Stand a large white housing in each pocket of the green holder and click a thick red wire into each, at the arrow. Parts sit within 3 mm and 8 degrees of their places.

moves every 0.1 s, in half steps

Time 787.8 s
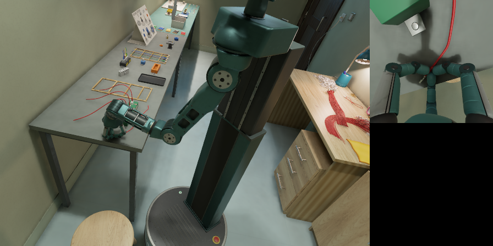C538 R442703459499600500547500412006t500486636i510506636m493504637e514652425

Rt500502499i497498498m502499498
Rt500504498i495497497m503498496
hold
R502502500
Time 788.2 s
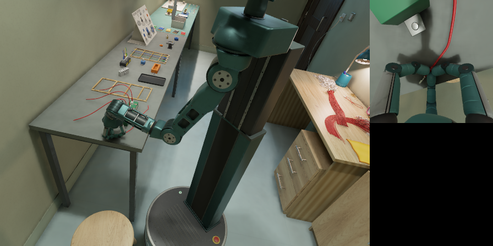C538 R442703459499600500547500412004t500487636i509505635m493504636e514652425

R502496500
R502490500
R500478500
R500470500
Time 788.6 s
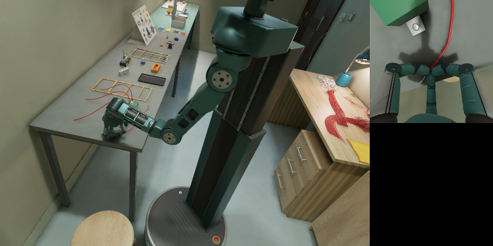C538 R442700459499600500547500412004t500487636i509505636m493504636e514652425

R498466500
R498468500
R500480500
hold
